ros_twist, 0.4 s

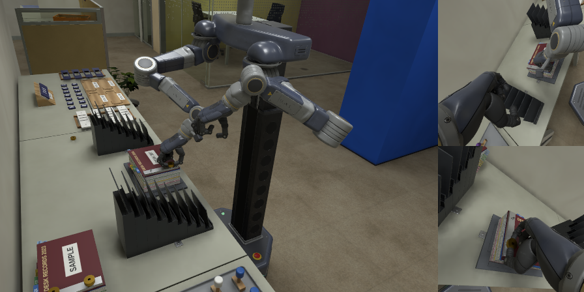R 363 83 94, 0 0 -100, 97 -25 0, 8, tips 16 30 106, 18 63 108, 6 45 63, -10 43 56, -22 42 51. L 313 293 317, 0 -1 -100, -81 59 0, 23, tips 17 -20 106, 17 -73 108, 6 -43 74, -10 -40 66, -21 -39 60. Base. Camera 745 1070 795, -45 -74 -49, -87 48 6

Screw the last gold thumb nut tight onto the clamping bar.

right_twist: {linear: {x: -0.002, y: 0.000, z: 0.000}, angular: {x: 0.00, y: 0.00, z: -0.53}}
right_gripper: {position: 0.000}
right_thumb: {thumb_x: 0.000, thumb_y: 0.000, thumb_z: 0.000}
right_index: {index_x: 0.000, index_y: 0.000, index_z: 0.000}
right_middle: {middle_x: 0.000, middle_y: 0.000, middle_z: 0.000}
right_ring: {ring_x: 0.000, ring_y: 0.000, ring_z: 0.000}
right_little: {little_x: 0.000, little_y: 0.000, little_z: 0.000}
left_twist: {linear: {x: 0.000, y: 0.000, z: 0.000}, angular: {x: 0.00, y: 0.00, z: 0.00}}
left_gripper: {position: 0.023}
left_thumb: {thumb_x: 0.000, thumb_y: 0.000, thumb_z: 0.000}
left_index: {index_x: 0.000, index_y: 0.000, index_z: 0.000}
left_middle: {middle_x: 0.000, middle_y: 0.000, middle_z: 0.000}
left_ring: {ring_x: 0.000, ring_y: 0.000, ring_z: 0.000}
left_little: {little_x: 0.000, little_y: 0.000, little_z: 0.000}
cmd_vel: {linear: {x: 0.000, y: 0.000}, angular: {z: 0.000}}
